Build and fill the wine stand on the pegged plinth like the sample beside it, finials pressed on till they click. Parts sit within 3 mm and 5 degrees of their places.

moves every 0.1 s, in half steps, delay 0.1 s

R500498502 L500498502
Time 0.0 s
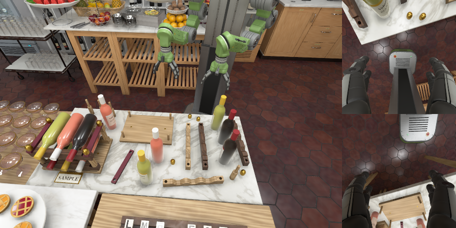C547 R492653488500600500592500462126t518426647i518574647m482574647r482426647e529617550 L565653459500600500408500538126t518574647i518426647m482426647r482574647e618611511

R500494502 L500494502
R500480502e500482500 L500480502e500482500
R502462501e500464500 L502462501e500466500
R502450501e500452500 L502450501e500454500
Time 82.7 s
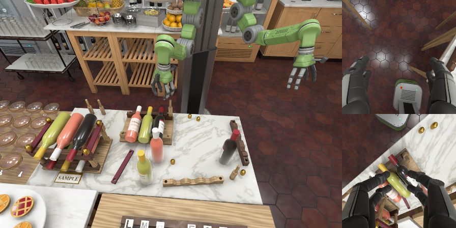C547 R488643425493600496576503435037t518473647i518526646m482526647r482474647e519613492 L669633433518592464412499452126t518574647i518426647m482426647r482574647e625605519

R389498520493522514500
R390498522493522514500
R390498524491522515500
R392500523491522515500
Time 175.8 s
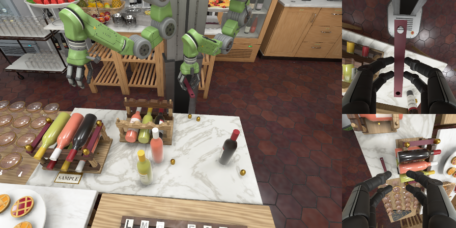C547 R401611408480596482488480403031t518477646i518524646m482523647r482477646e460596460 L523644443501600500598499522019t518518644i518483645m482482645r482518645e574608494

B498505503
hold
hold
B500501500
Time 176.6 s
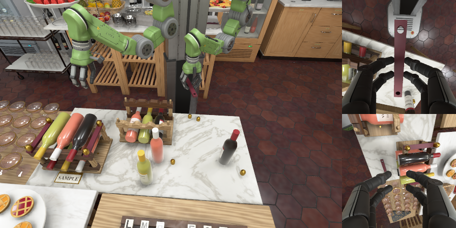C547 R404612408481596482489480403031t518477646i518524646m482523647r482477646e463596461 L526644444501600501597499523019t518518644i518483645m482482645r482518645e576608496

B497507504
B496509505
Li500503498 B497510505
B496510506
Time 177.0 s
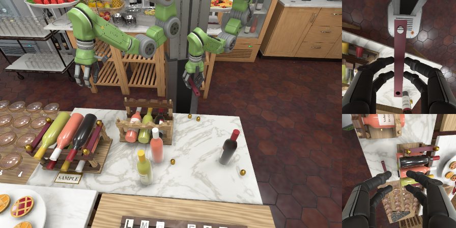C547 R409611408481596482490479403031t518477646i518524646m482523647r482477646e467596462 L530644446501600500597499524019t518518644i518483645m482482645r482518645e579608499

B496510505
B496510505
Li500503499r500497498 B496509505
B496509505
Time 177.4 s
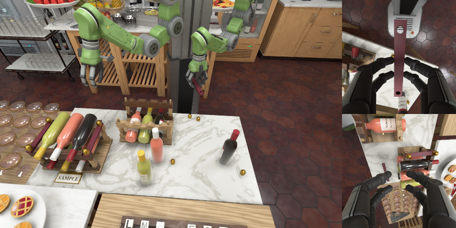C547 R414611409481596482491480403031t518477646i518524646m482523647r482477646e471596464 L535644449501600501597499525019t518518644i518482644m482482645r482518645e583608502

Lt500498499 B497508505
Lr500498499 B497507504
B498506503
Li500503500m500502499 B498505502
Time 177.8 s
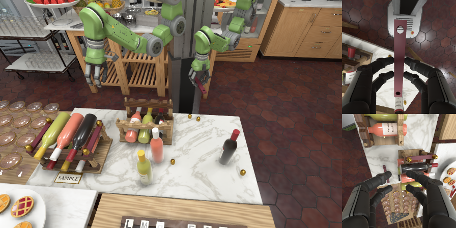C547 R418611409481596481493479402031t518477646i518524646m482523647r482477646e475596465 L539644451501600500596499527019t518518644i518482644m482482645r482518644e586608505

hold
Lr500497500 B499501501
hold
B499502502
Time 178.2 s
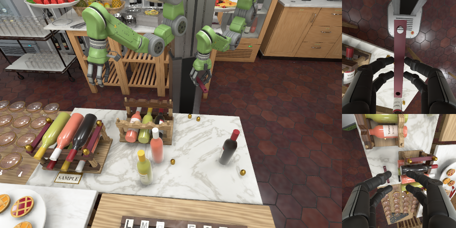C547 R420611410481596481493479402031t518477646i518524646m482523647r482477646e476596466 L540644452501600500596499527019t518518644i518482645m482482645r482518644e587608506

B499504502
Lt500498500m500503499 B498506503
B497507503
Lr500498500 B497507504
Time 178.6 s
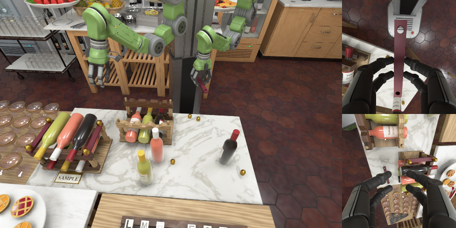C547 R421612410481596481493480402031t518477646i518524646m482523647r482477646e478596466 L541644452501600501596499528019t518518644i518482645m482482645r482517645e589608507

B497508505
B496509505
Lr500498499 B496510506
Li500504499 B496510506
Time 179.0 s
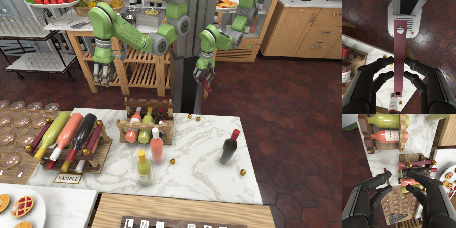C547 R426611410482596481495480402031t518477646i518524646m482523647r482477646e481596468 L545644455501600501596499529019t518518645i518482645m482482645r482518645e592608510

Lt500498499 B496510506
B496510505
B496509504
B497508504
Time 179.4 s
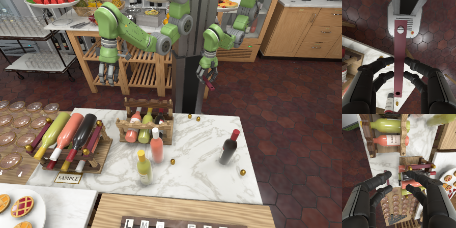C547 R432611411482596481496480402031t518477646i518524646m482523647r482477646e485596469 L550644458501600501595499530019t518518644i518483645m482482645r482518645e595608513

B497507504
B498506504
Li500503498 B498504502
B499502501
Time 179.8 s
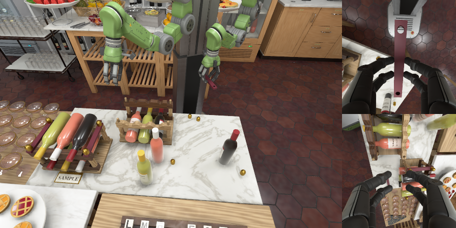C547 R435611412482596480497480402031t518477646i518524646m482523647r482477646e489596471 L553644460501600501595499531019t518518644i518483645m482482645r482518645e598608516

hold
Li500503499 B499502501
B498505503
Lt500497499m500503500 B497508504
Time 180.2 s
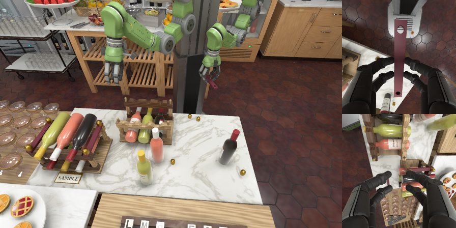C547 R436611412482596480498480402031t518477646i518524646m482523647r482477646e489596471 L554644460501600501595499532019t518518644i518483644m482482645r482518645e599608516

B496510506
B495512507
Li500503500 B494514508
B494515508
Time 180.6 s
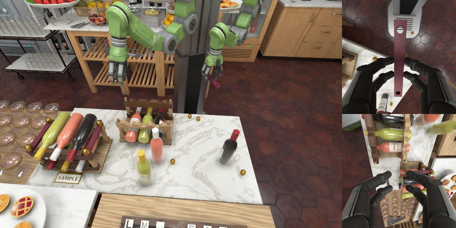C547 R441611413482596480499480402031t518477646i518524646m482523647r482477646e494596473 L558644463501600501594499533019t518518644i518483644m482482645r482518645e602608520

B494515508
Lt500498499m500503499 B494515508
B494515508
Li500503499 B495513507
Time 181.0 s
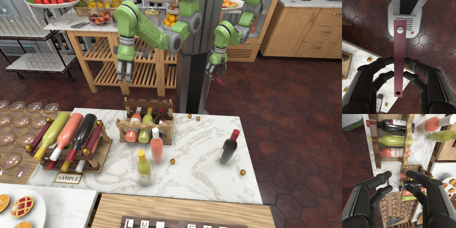C547 R449611415483596480502480402031t518477646i518524646m482523647r482477646e500596476 L565644467501600501594499535019t518517644i518482645m482482645r482518645e607608525

B496510506
B497508504
B498505503
Lr500497499
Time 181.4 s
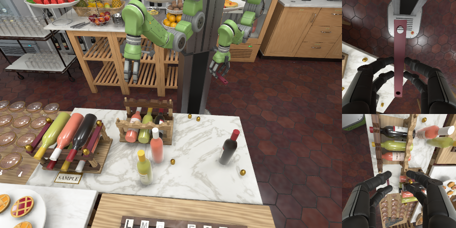C547 R455611416483596479503479402031t518477646i518524646m482523647r482477646e504596478 L570644471501600501593499537019t518518644i518482645m482482645r482518645e611608529

Lm500503498
Li500503498
Lm500502498
hold
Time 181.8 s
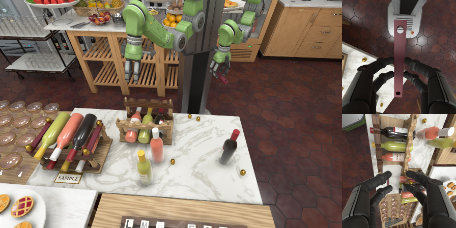C547 R455612416483596479503480402031t518477646i518524646m482523647r482477646e505596478 L570644471501600501593499537019t518518644i518483645m482482645r482518645e612608530

Li500503499
hold
Lm500503500
hold
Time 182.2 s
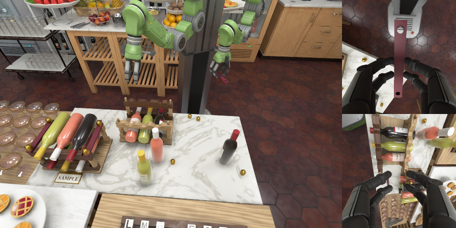C547 R456611416483596479503480402031t518477646i518524646m482523647r482477646e505596478 L570644471501600501593499537019t518518644i518483644m482482644r482518645e612608530

Li500503500
Lr500498499
hold
hold
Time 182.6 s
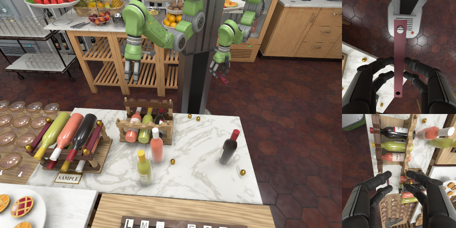C547 R455612416483596479503480402031t518477646i518524646m482523647r482477646e505596478 L570644471501600501593499537019t518518644i518482645m482482645r482517645e612608530

hold
R503504503e500508500 L501506504e500508500
R500518502e500520500 L500520502e500520500
R500536502e500536500 L500536502e500536500
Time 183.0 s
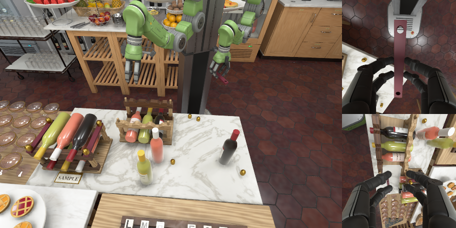C547 R456612416483596479503479402031t518477646i518524646m482523647r482477646e505597478 L570645471501600501593499537019t518518644i518482645m482482645r482518645e612608530

R500548502e500548500 L502546501e500546500
R501556504e500558502 L502556501e500556500
R503552503e500554500 L502554501e500554500
R503548503e500550500 L501550504e500550500
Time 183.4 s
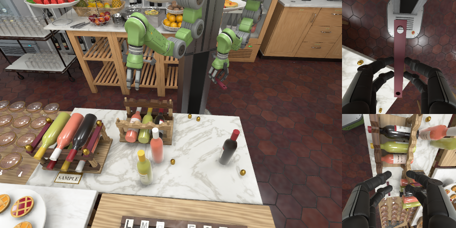C547 R455623416483596479503479402031t518477646i518524646m482523647r482477646e505606478 L570655471501600501593499537019t518518644i518482645m482482645r482518645e612617530

R500544502e500546498 L501546504e500546500
R500544502e500546500 L501546504e500548500
R500546502e500548500 L500548502e500548500
R501544504e500546500 L500544502i500504499e500546500
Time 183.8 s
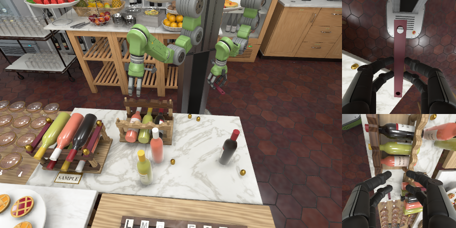C547 R455632416483596479503480402031t518477646i518524646m482523647r482477646e505616478 L570664471501600501593499537019t518518644i518482645m482482645r482518645e612628530

R501534504e500538498 L502536501e500538500
R502520501e497526497 L502522501m500502500e498526499
R502506501e500510498 Lr500497500
Re498502500 L501500504t500498500e498502499
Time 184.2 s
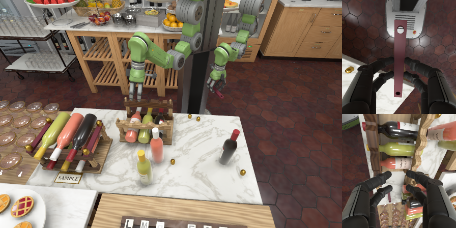C547 R456639416483596479503480402031t518477646i518524646m482523647r482477646e505624478 L570672471501600501593499537019t518518644i518483645m482482645r482518645e612636530

Li500503498e500498500
hold
Lm500503499
Lr500498499
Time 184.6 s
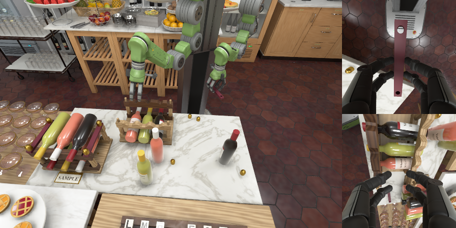C547 R456639416483596479503480402031t518477646i518524646m482523647r482477646e505624478 L570672471501600501593499537019t518518645i518483644m482482645r482517645e612636530

Lt500498499
R504498501500496502500t500494500i500505500m500506500r500494500 L509494496i500503499
R516502498503490505500t500489500i500511500m500511500r500489500e502502500 L524484481496498501500e504484501
R527504493508482508500t500484500i500516500m500516500r500484500 L545472466494496500500
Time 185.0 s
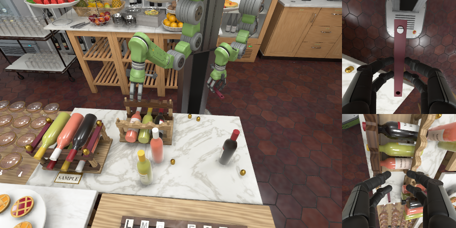C547 R456639416483596479505480402036t518474646i518526647m482526647r482474646e505624478 L571671470501600500593499537019t518518644i518483644m482482645r482518645e612635530

R537508491512474514500t500483500i500518500m500518500r500482500 L564460451492494500500
R542510487514468515500t500487500i500514500m500515500r500486500 L576454441490494501500i500503500
R544508487515466517500 L579450437486492502500
R542508487515464517500t500497500 L579450439485492500500t500498499
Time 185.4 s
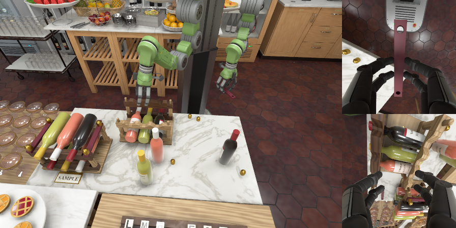C547 R463641414478596484525490404074t518455646i518544647m482545647r482455646e509625478 L584663459500600494591502541019t518518644i518482645m482482645r482518645e613631528

R540510488514464515500 L579450439485492500500
R539508490514466515500 L579448437485492500500m500502499r500497499
R537508491514466515500 L579448437485492500500
R539508490512466515500 L579450439485492500500
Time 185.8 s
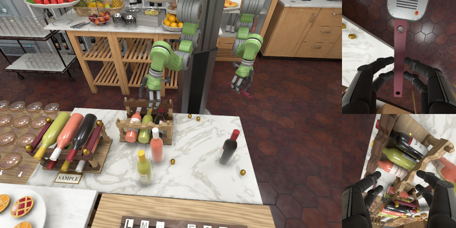C547 R471643411470595487549504413077t518453646i518546647m482547647r482454646e514625479 L601652446500599485589507546019t518518644i518483645m482482645r482518645e613627523

R536508489513466517500 L579450439485492500500
R535506491513466517500 L574452442487492499500m500503499
R535506491514466515500 L564458451489494499500
R535506491514466515500 L548468463491496498500r500498499
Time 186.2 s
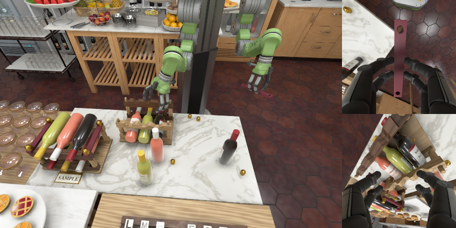C547 R478645408462592488567519428077t518453646i518546647m482547647r482454646e518627480 L616643433501597477586511550019t518518644i518483645m482482645r482517645e616624514

R533506492514466515500 L535476475494498500500i500503499
R533508492512466515500 L521484486496498499500
R533508492513466517500 L511492495r500498499
R533508492513466517500
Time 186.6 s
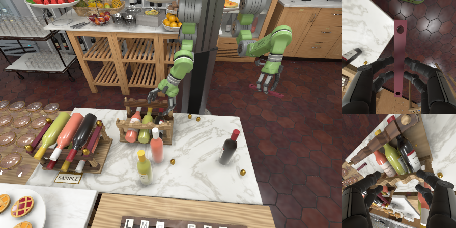C547 R485647406455588486579533449077t518453646i518546647m482547647r482454646e521627482 L623639428502596473585513551019t518518644i518483645m482482645r482518645e618622508

R531508492515466517500
R531508492514466515500
R531506492512466515500
R531506492513466517500 Li500503498
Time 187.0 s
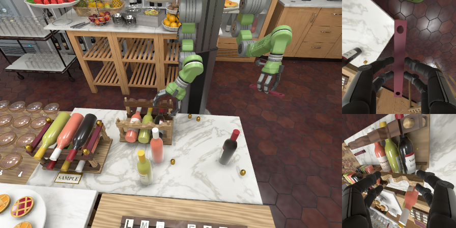C547 R491648404448584483584547473077t518453646i518546647m482547647r482454646e524628484 L623638427502596473585513551019t518518644i518483645m482482645r482518645e618622508

R532506494513466517500
R530508495513466517500
R529506493513466517500 Li500503499
R529506493513466517500
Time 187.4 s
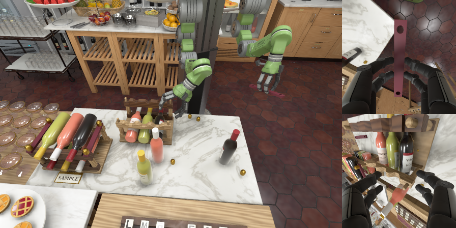C547 R497650402442579477581559499077t518453646i518546647m482547647r482454646e525630487 L623639427502596473585513551019t518518644i518483644m482482645r482518645e618622508

R529508493513466517500
R529508493511466518500
R529506493511466518500
R530506495511466520500 Li500503500
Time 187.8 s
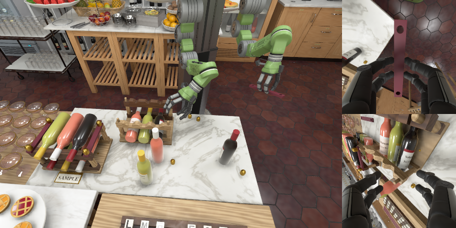C547 R503651399439573470570568523077t518453646i518546647m482547647r482454646e526631489 L623639427502596473585513551019t518518644i518482644m482482645r482518645e618622508

R530508495511468520500
R529508493511468520500 Lr500497500
R527506493511466520500
R523504494508472516500
